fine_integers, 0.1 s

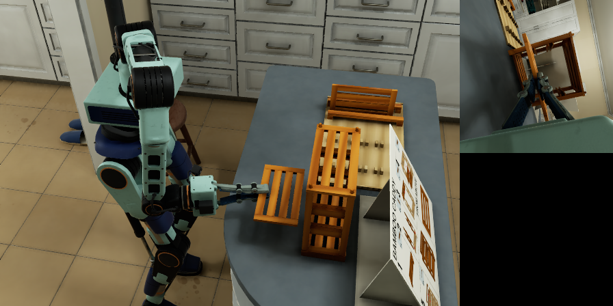R 418 -255 92, 96 27 0, 1 0 100, 7. Base. Camera 577 -1245 1130, -17 72 -67, 98 20 -4
41840,-25537,9233,10743,14088,14079,728,0,0,0

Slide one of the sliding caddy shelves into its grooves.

42551,-25597,9280,10565,14091,14219,0,4,-6,0
